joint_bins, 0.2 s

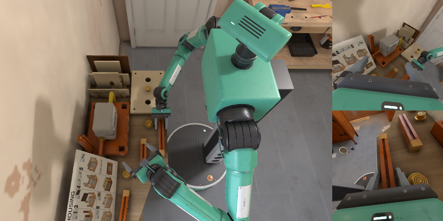R joints 12 37 -64 109 -118 39 -47, 327 -2 25, 0 77 -64, 100 0 -1, 50. L joints -9 47 16 140 -102 67 -17, 442 262 371, 55 -65 -53, -77 -64 0, 110. Torso joints 859. Base. Camera 372 506 1283, -6 -44 -90, -100 3 5

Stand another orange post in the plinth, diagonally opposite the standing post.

128 128 128 128 128 128 128 24 128 128 128 128 128 128 128 255 128 128 128 128
